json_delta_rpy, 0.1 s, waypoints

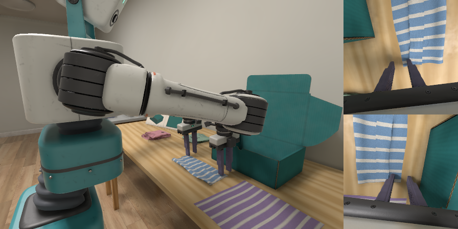R 562 -96 22, 10 0 -100, 100 -2 10, 36. L 558 130 24, 10 0 -100, -99 -3 -10, 36. Base. Camera 3 -558 405, 52 83 -20, 85 -53 0

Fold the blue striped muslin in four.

{"right": {"position": {"x": 6.9, "y": 1.6, "z": 15.0}, "rotation": {"roll": 0.2, "pitch": 0.0, "yaw": 0.1}}, "left": {"position": {"x": 6.9, "y": 1.6, "z": 15.0}, "rotation": {"roll": -0.1, "pitch": 0.0, "yaw": 0.1}}, "base": {"forward": 0.3, "left": 0.0, "turn_left": 0.0}}
